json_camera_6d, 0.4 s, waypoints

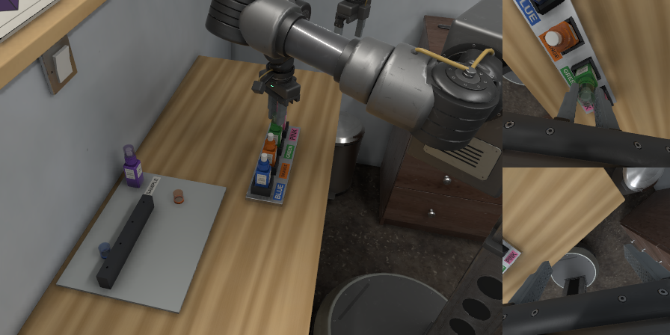R 292 -388 1322, -3 73 68, 68 -49 55, 110. L 67 -133 1159, -2 73 68, -60 -56 57, 24. Base. Camera 815, 3 -73 -68
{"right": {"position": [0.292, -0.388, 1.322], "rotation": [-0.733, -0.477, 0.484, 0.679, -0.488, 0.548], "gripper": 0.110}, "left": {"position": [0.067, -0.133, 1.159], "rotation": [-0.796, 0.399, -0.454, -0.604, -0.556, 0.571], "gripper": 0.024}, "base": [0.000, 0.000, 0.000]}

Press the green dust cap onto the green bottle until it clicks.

{"right": {"position": [0.292, -0.387, 1.322], "rotation": [-0.733, -0.477, 0.484, 0.679, -0.488, 0.548], "gripper": 0.110}, "left": {"position": [0.067, -0.133, 1.159], "rotation": [-0.796, 0.398, -0.456, -0.604, -0.556, 0.571], "gripper": 0.041}, "base": [0.000, 0.000, 0.000]}
